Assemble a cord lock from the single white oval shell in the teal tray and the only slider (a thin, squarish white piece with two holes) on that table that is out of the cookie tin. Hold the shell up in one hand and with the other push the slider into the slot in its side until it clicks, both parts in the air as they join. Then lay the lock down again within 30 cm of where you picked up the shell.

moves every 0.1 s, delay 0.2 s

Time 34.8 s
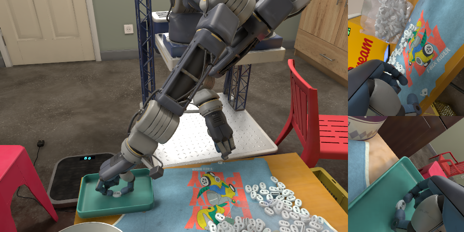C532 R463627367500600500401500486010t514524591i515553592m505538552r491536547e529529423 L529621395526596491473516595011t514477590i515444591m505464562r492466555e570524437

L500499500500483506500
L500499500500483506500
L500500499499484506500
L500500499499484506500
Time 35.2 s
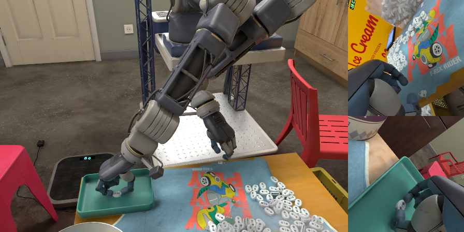C532 R463627367500600500401500486010t514524591i515553592m505538552r491536547e529529423 L529621395519598496449513585010t514476590i515444591m505464562r492466555e570527436

L500499500500483506500
L500499500500483506500e502510499
L500500500499484506500
L501500500499484506500
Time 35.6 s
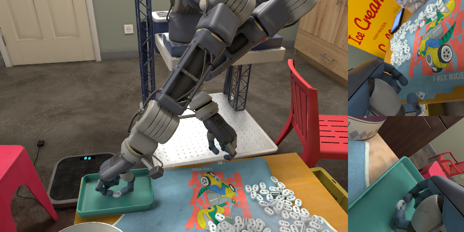C532 R463627367500600500401500486010t514524591i515553592m505538552r491536547e529529423 L529621395512599499431509572010t514476590i515444591m505464562r492466555e569529436

L501499500500484506500
L501500500500486504500
L500500501500490503500
L500499501
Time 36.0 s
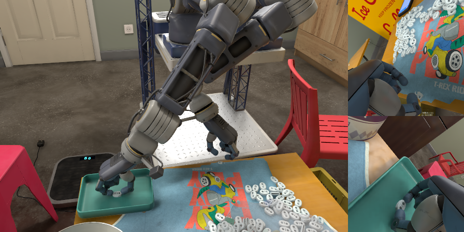C532 R463627367500600500401500486009t514524591i515553592m505538552r491536547e529529423 L529622395502600500413502550010t514476590i515444591m505464562r492466555e570533436

hold
hold
L500505500501500498500
L500511500502500495500
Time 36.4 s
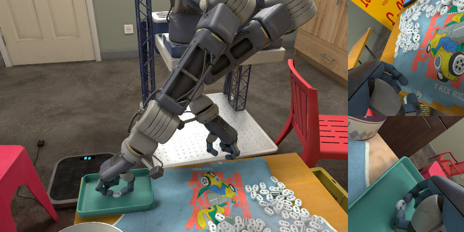C532 R463627367500600500401500486009t514524591i515553592m505538552r491536547e529529423 L529622395500600501410500544010t514476590i515444591m505464562r492466555e570533436

L500512501
L500509501
L500506500
L500504500
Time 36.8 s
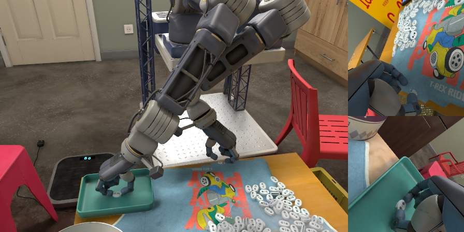C532 R463627367500600500401500486009t514524591i515553592m505538552r491536547e529529423 L529626395505600503410503544010t514476590i515444591m505464562r492466555e567537436

hold
hold
L500499501
hold
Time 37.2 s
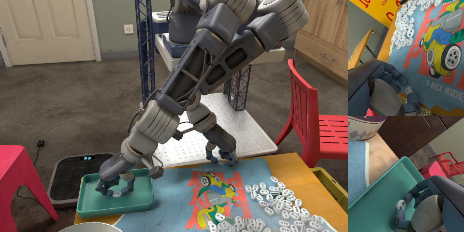C532 R463627367500600500401500486009t514524591i515553592m505538552r491536547e529529423 L529628395505600502410503544010t514476590i515444591m505464562r492466555e567538436

Lt500496500i500505500
L500499501498500497500
L499500501497500495500
Lt500498500i500504500
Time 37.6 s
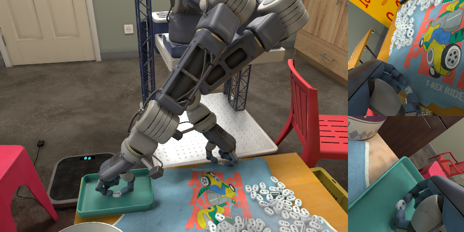C532 R463627367500600500401500486009t514524591i515553592m505538552r491536547e529529423 L529628395505600502410503544009t514476590i515445591m505464562r492466555e567538436

hold
Lt500499500i500503500
Lt500501499
Lt501498498i501504498m500500498r500500499
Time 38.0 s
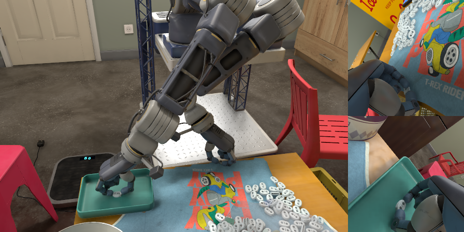C532 R463627367500600500401500486009t514524591i515553592m505538552r491536547e529529423 L529628395509600500411508544002t514472590i515451592m505464562r492466555e564539436

Lt500497500i500501500m499500500r500500501
Lt500498500i500502499r500501500
Lt500496499i500503499m500500499r500500498
Lt501495498i501506498m501500497
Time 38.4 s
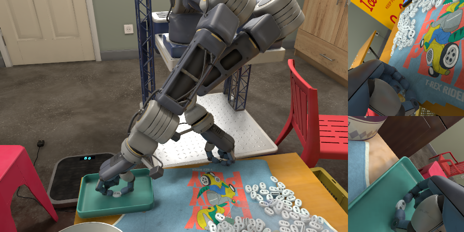C532 R463627367500600500401500486009t514524591i515553592m505538552r491536547e529529423 L529628395509600500411508544000t515470589i516453591m505464561r492466555e564539436

Lt500500501i500498501m500500501r500500501
Lm500500502r500500502
Lm500500502
hold
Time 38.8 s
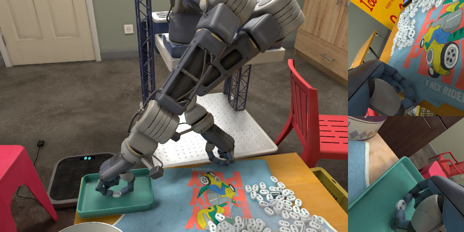C532 R463627367500600500401500486009t514524591i515553592m505538552r491536547e529529423 L529628395509600500411508544000t515467589i516456590m505464560r492466554e564539436

hold
Lm500500501
hold
hold
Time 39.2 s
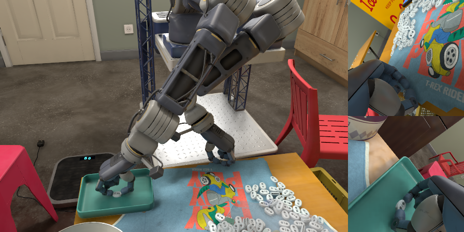C532 R463627367500600500401500486009t514524591i515553592m505538552r491536547e529529423 L529628395509600500411508544000t515469590i516452591m505464562r492466555e564539436

hold
hold
hold
hold
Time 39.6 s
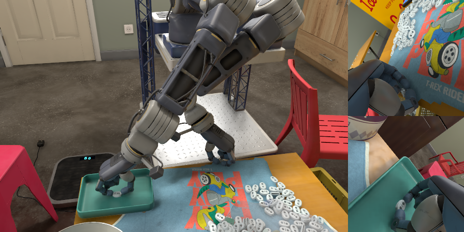C532 R463627367500600500401500486009t514524591i515553592m505538552r491536547e529529423 L529628395509600500411508544000t515469590i516452592m505464563r492466555e564539436

hold
Ri501494498
Rt500503499i501497499
Rt500499500i500500499
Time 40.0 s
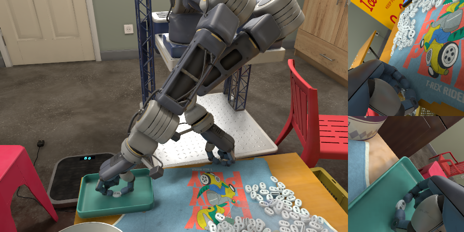C532 R463627367500600500401500486009t514524591i515553592m505538552r491536547e529529423 L529628395509600500411508544000t515469590i516452592m505464563r492466555e564539436

Rt500497500i500502499
Rt499495501i499505500
Rt500494501i499508501m500499503r500499502
Rt500496500i499507500m500498506r500499504
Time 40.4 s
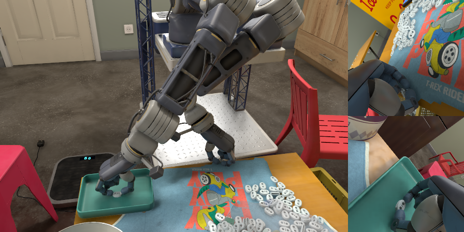C532 R463627367500600500401500486012t514522591i515554591m505538552r491536547e529529423 L529628395509600500411508544000t515469590i516452592m505464563r492466555e564539436

Rm500498506r500499504
Rm500499506r500499505
Rm500500504r500499504
Rm500501503r500499504 L500498500
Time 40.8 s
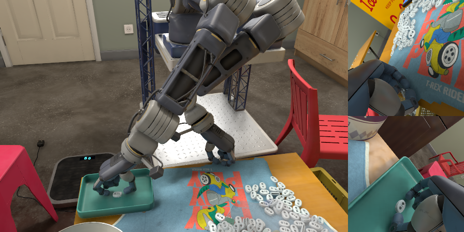C532 R463627367500600500401500486019t514517591i514562591m505536558r491535551e529529423 L529628395509600500411508544000t515469590i516452592m505464563r492466555e564539436

L499498499
L498498498
Rm500500501 L498497496
L498496495
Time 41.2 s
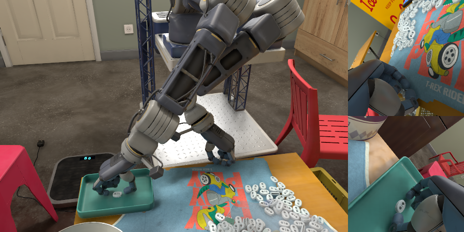C532 R463627367500600500401500486020t514517591i514562591m505537562r491533555e529529423 L529628394509600500411508544000t515469590i516452592m505464563r492466555e564539436

L497495495
L497494495
L498495497
L499497499
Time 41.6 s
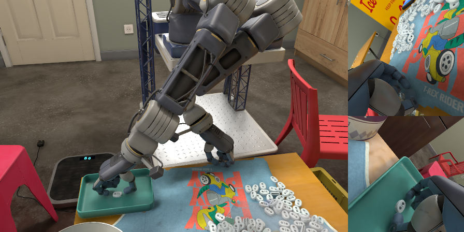C532 R463627367500600500401500486020t514517591i514562591m505537562r491533556e529529423 L527626392509600500411508544000t515469590i516452592m505464563r492466555e562538436

hold
hold
L502496504
L503493509
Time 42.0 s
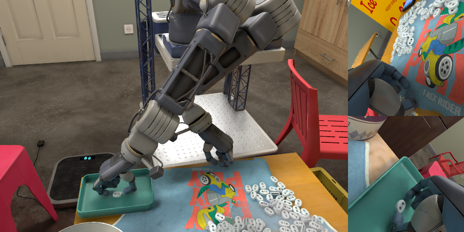C532 R463627367500600500401500486020t514517591i514562591m505537562r491533556e529529423 L527626391509600500411508544000t515469590i516452592m505464563r492466555e562538436

L506492513
L508495516
L508499516
L507503513
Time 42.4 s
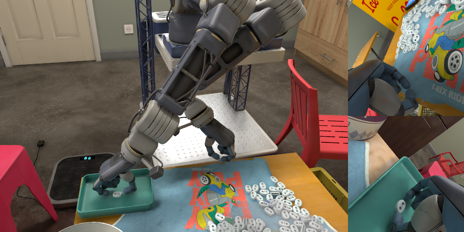C532 R463627367500600500401500486020t514517591i514562591m505537562r491533556e529529423 L529623396509600500411508544000t515469590i516452592m505464563r492466555e566534436

L504506508
L502508503
L500507499
L498503496
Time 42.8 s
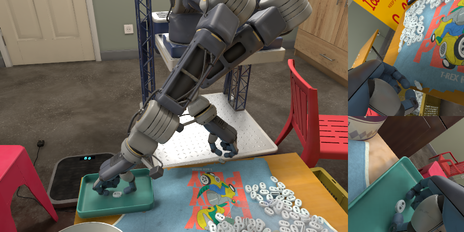C532 R463627367500600500401500486020t514517591i514562591m505537562r491533556e529529423 L531626400509600500411508544000t515469590i516452592m505464563r492466555e567535436

L497500496
L497499496
L497499496
L498499496
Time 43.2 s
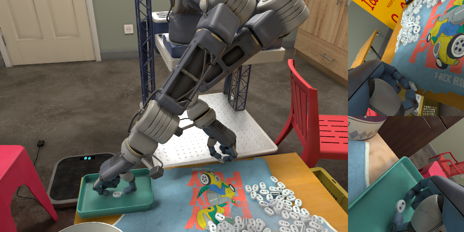C532 R463627367500600500401500486020t514517591i514562591m505537562r491533556e529529423 L530627398509600500411508544000t515469590i516452592m505464563r492466555e566536436

L498499496
L498498497
L499496499
L501492502
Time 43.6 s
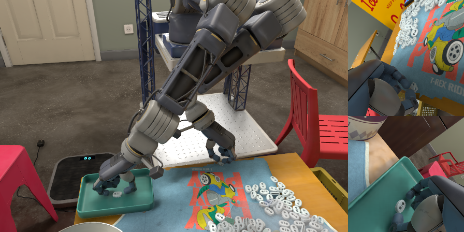C532 R463627367500600500401500486020t514517591i514562591m505537562r491533556e529529423 L529627396509600500411508544000t515469590i516452592m505464563r492466555e564537436

L503488505
L504487507
L503491506
hold
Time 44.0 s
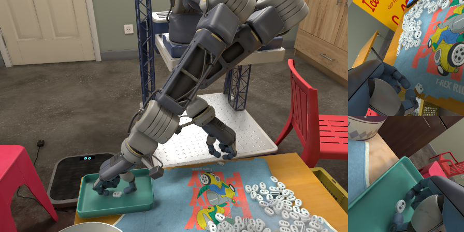C532 R463627367500600500401500486020t514517591i514562591m505537562r491533556e529529423 L530623397509600500411508544000t515469590i516452592m505464563r492466555e566533436

hold
hold
L497497494500506505500t500507500i499493500e510499499
L494496489501513509500e520496499
L496497491501521507500
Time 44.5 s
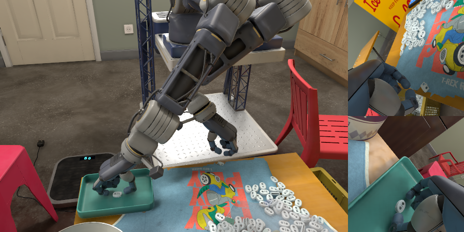C532 R463627367500600500401500486020t514517591i514562591m505537562r491533556e529529423 L530622398508600500411507545000t515469590i516452592m505464563r492466555e568532436

L498498497500529503500
L500498500500537501500
L501499501500543500500e529483503
L501499501500545500500
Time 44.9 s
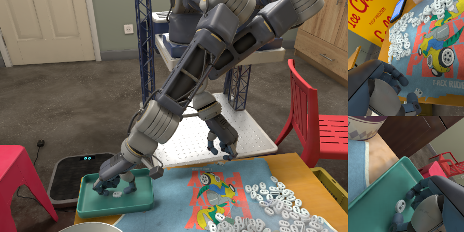C532 R463627367500600500401500486020t514517591i514562591m505537562r491533556e529529423 L528621394500600500433500574009t515476590i515445592m505464563r492466555e577526436

L500499501500545500500e532487505
L500499501500546501500
L501499500500546501500
L500499500500545500500e522491506
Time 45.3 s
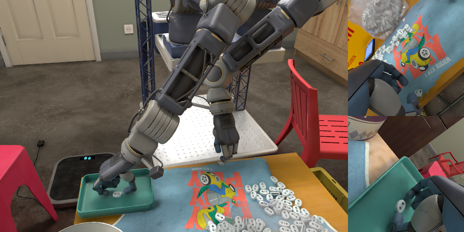C532 R463627367500600500401500486020t514517591i514562591m505537562r491533556e529529423 L528621395500600500486500599009t515476590i515445592m505464563r492466555e587522438

L499499501500545500500
L500499501500546501500
L500498500500546501500
L499499501500545501500
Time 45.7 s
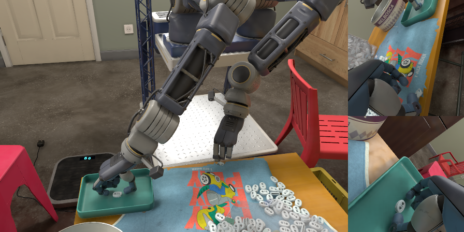C532 R463627367500600500401500486020t514517591i514562591m505537562r491533556e529529423 L528621395501600500560499580009t515476590i515445592m505464563r492466555e595515441

L499499501500545501500
L500498501501546500500
L500499502501545500500
L500499502501538500500
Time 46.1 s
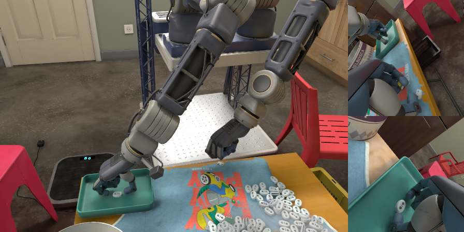C532 R463627367500600500401500486020t514517591i514562591m505537562r491533556e529529423 L528621394500600499595500532009t515476590i515445592m505464563r492466555e589513440

L500499502501530500500
L499499501503522500500
L499499501505515500500
L499499501504508500500
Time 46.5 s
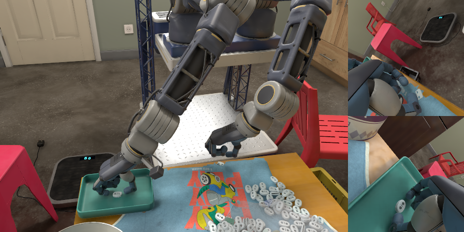C532 R463627367500600500401500486020t514517591i514562591m505537562r491533556e529529423 L529621394500600500597500475009t515476590i515445592m505464563r492466555e581520438

hold
hold
hold
R501499500500501500500t500502499i500499500 L500506500500500500500
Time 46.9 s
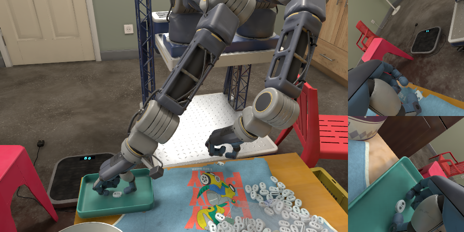C532 R463627367500600500401500486020t514517591i514562591m505537562r491533556e529529423 L528621395501600505592501461009t515476590i515445592m505464563r492466555e578525437

R501499499500502500500t500504499i500496499m500500499r500501499 L500512500500501500500
Rt500501500i500499500m499500500r500501500 L500513501
R500499499499502500500t500503499i500497499m500500499r500500499 L500510500
R500499500t500499500i500499500m500500501r500500501 L500507500
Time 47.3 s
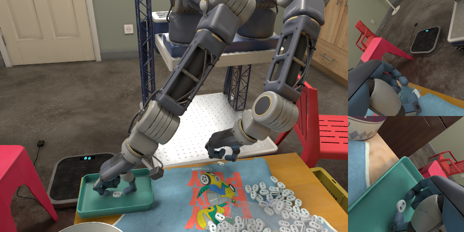C532 R463627367500600501401500488016t514519590i514560591m505537562r491534555e529530423 L528625395501600505592502460009t515476590i515445592m505464563r492466555e577528436

Rt500502500i500497500m500500499r500500499 L500504501
Rt500499501i500500501m500500501r500500501 L500501501
Rt500503500i500497500m500500499r500500499
Rt501500500i500500501m500500501r500500501 L500499500
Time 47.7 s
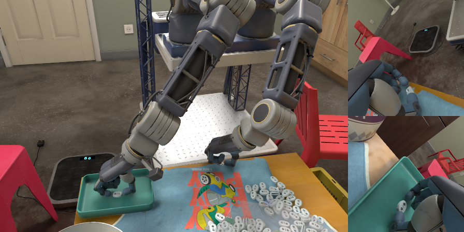C532 R463627366500600500401500489015t514520590i514558591m505537562r491534555e529530423 L528628394501600505592501460009t515476590i515445592m505464563r492466555e577530436

hold
Rt501504500i501495500 Lt500495500i500505500
Rt500504500
Rt500504500
Ri500497500 Lt500501500i500501500
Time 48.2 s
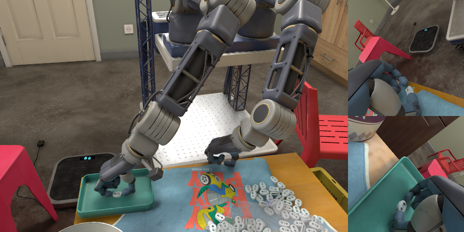C532 R463627366500600500401500489011t515522590i515555592m505536563r491534556e529530423 L528628394501600505592501461006t515474590i515447592m505464563r492466555e577531436

Rt500501499i500498499m500500499r500500499 Lt500500498i501503498m500500499
Rt500503498i501495498m500500498r500500497 Lt500497497i501505497m500500497r500500498
Rt500505497i501494496m500500497 Lt500495497i501506497
Ri501494497m500500497 Lm500500497r500500497
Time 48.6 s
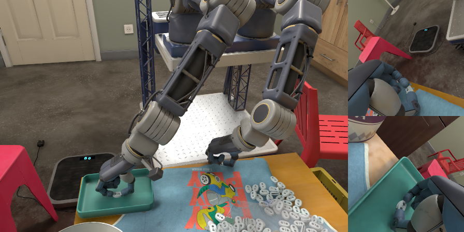C532 R463627366500600500401500489009t515523591i515553592m505536562r491534555e529530423 L528628394501600505592501461005t515474590i515449592m505464562r492466555e577531436

Rt500507498i501492497m500500497r500500498 Lt501494498i501506498m500500497
Rm500500497r500500498 Lt501493498r500500498
Rr500500498 Li501507497m500500497r500500498
Rm500500497r500500498 Lr500500498
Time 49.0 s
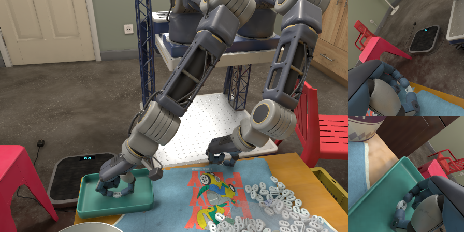C532 R463627366500600500401500489009t515523591i515553592m505537559r491534552e529530423 L528628394501600505592501461005t515474590i515449592m505464558r492466552e577531436

hold
Rm500500498r500501498 L501498500m500500497r500500498
R500496501m500500498r500501498 L501495500
R500493501 L500492500
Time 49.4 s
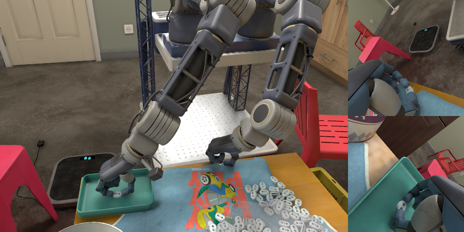C532 R463627366500600500401500489009t515523591i515553592m505537555r491534550e529530423 L528628394501600505592501461005t515474591i515450592m505464556r492466550e577531436

R500491500498497500500 L499493501502497499500m500499499r500499498
R500490501495495500500t500507497m500501499r500501498 L500495500505493498500
R500488502492492499500 L500493500508490497500
R500487502490490498500 L499490499510487496500
